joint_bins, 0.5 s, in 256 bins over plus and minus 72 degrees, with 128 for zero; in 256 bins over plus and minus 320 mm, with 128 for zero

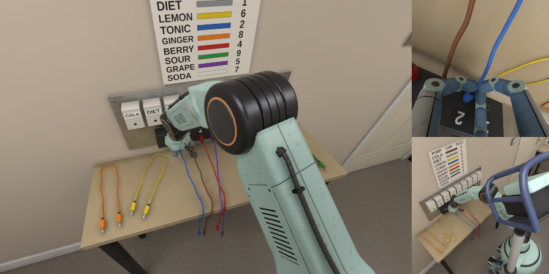R joints -15 36 88 -16 29 -61, 610 145 911, 36 -1 -93, 2 100 0, 0, tips 0 -13 132, 5 1 133, -4 3 133. Torso joints 262. Base. Camera 51 187 1515, 69 -20 -69, -28 -96 0

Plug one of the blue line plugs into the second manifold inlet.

128 127 132 118 119 138 36 128 128 128 128 128 128 128 128 128 128 128 128 128
